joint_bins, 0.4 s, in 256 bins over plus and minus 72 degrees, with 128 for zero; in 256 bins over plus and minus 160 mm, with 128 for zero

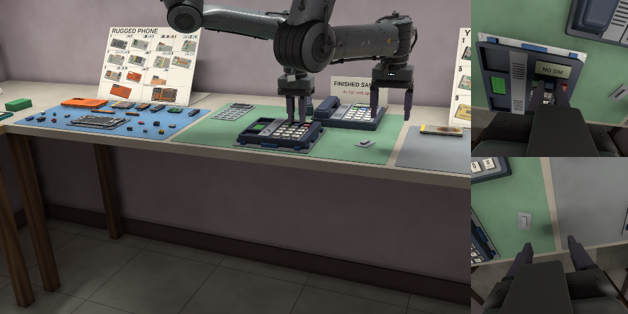R joints -22 -12 25 116 -34 -92 5, 272 -310 99, 0 0 -100, 0 -100 0, 71. L joints 31 4 -71 73 -75 -58 140, 317 -45 52, 0 -1 -100, 0 -100 1, 23. Torso joints 574. Base. Camera -986 -480 494, 83 41 -38, 42 -91 -6

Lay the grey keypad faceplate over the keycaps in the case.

128 128 128 128 128 128 128 193 132 137 135 133 121 133 125 171 128 128 128 128
